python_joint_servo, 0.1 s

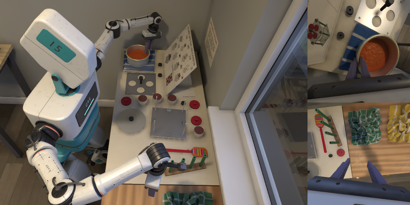R joints 115 38 -97 77 -72 102 -140, 520 -241 237, 0 0 -100, 0 -100 0, 68. L joints 54 93 -58 50 95 -101 -87, 225 726 66, -16 -16 -97, -69 -68 23, 11. Torso joints 255. Base. Camera 558 -571 1172, -12 61 -78, 97 25 5
right.servo_j([2.010, 0.657, -1.701, 1.348, -1.262, 1.783, -2.443])
right.gripper.move(0.068)
left.servo_j([0.942, 1.621, -1.012, 0.880, 1.649, -1.765, -1.524])
left.gripper.move(0.011)
torso.move(0.255)
base.move(0.000, 0.000, 0.000)

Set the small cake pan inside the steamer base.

right.servo_j([2.013, 0.654, -1.700, 1.343, -1.260, 1.787, -2.444])
left.servo_j([0.516, 1.634, -0.632, 0.875, 1.694, -1.748, -1.529])
left.gripper.move(0.000)
torso.move(0.253)
